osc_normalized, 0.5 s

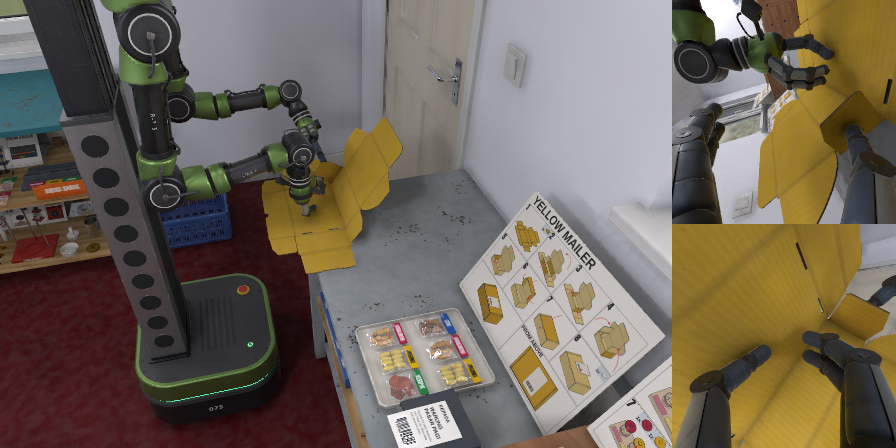R 415 -105 29, 36 51 -78, 44 64 63, 33, tips 0 -23 143, 12 28 147, -12 28 147. L 450 3 124, 9 -99 -12, 34 14 -93, 126, tips 0 78 144, 12 -74 146, -12 -74 146. Base. Camera 213 -1367 977, 16 76 -63, 97 -22 -3

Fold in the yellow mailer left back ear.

[0.000, 0.000, 0.000, 0.000, 0.000, 0.000, -0.15, 0.000, 0.000, 0.000, 0.000, 0.000, 0.000, 0.000, 0.000, 0.000, 0.103, -0.288, -0.180, 0.038, 0.003, 0.018, -1.00, 0.000, -0.008, 0.004, 0.000, 0.000, 0.000, 0.000, 0.000, 0.000, 0.000, 0.000, 0.000]
